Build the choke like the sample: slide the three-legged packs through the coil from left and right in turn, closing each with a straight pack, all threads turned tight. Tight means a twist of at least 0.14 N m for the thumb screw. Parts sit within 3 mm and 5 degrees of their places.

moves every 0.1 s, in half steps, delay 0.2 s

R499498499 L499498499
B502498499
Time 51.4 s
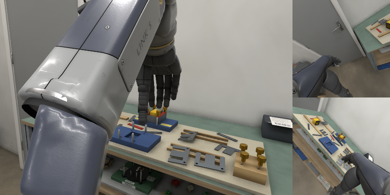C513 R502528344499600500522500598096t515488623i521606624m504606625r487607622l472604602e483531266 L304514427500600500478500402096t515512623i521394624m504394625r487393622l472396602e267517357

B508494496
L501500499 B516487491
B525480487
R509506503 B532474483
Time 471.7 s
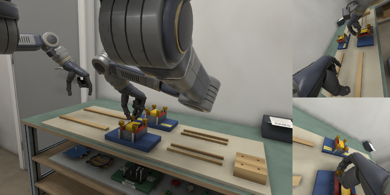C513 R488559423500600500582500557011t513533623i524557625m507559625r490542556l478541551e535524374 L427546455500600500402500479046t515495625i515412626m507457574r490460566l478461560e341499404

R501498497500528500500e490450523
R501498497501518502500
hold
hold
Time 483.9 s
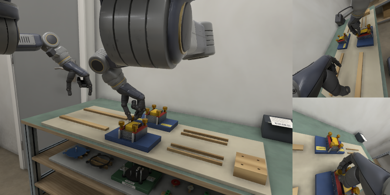C513 R488559422501600500593499538008t509536623i523560625m506557624r490542556l478542551e532491384 L427546455500600500402500479046t515495625i515412626m507457574r490460566l478461560e341499404

Rt500499500i500501500m500501500
Rt500498500i500502500m501502500
R498498501t501497500i500503500m500503500
R498496501t501496500i500504500m500504500
R499492498t504493501i500506500m500508501r500500503l500499501e500490500
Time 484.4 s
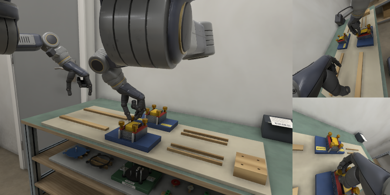C513 R488559423501600500593499537012t508533623i523562625m506558624r490542556l478542551e532491384 L427546455500600500402500479046t515495625i515412626m507457574r490460566l478461560e341499404

R501486497t505494501i500503500m500508501r500499504l500498505e500482500
R501482497t505497501r500500505l500499504e496472500
R501476497m500501500r500499504e497466499
R501472497500496500500t502500500r500500503l500500502e504470495
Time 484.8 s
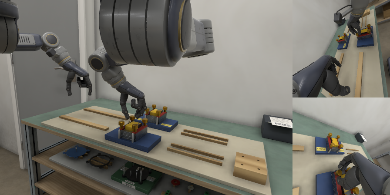C513 R488558423500600500593500537025t511527624i523567625m506566625r490542559l478540553e532489385 L427546455500600500402500479046t515495625i515412626m507457574r490460566l478461560e341498404

R508474494500478500500t501500500e522474486
R514482488498456501500r500500502e544474472
R520482487500434500500r500500502l501500502e564466455
R526484484500418500500e588482435
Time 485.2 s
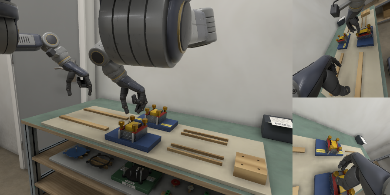C513 R488553423501600500590500544026t515526624i523567625m506568625r490542563l478540557e533482383 L427546455500600500402500479046t515495625i515412626m507457574r490460566l478461560e341499404

R527488483501412502500r500499501e597492417
R526496484501410502500r500499501l500500501e588488406
R526504484500410500500l500499501e578490400
R524508485500412500500e564494403
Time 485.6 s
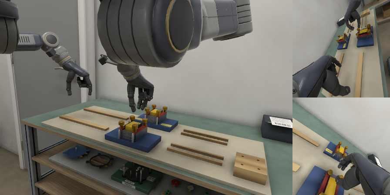C513 R493549420500600500550500587026t515526624i523567625m506568625r490541565l479540558e551477369 L427545455500600500402500479046t515495625i515412626m507457574r490460566l478461560e341499404

R522510486500424500500e544494420
R517512489501440502500e526494443
R512510493501460502500
R507506496500476500500
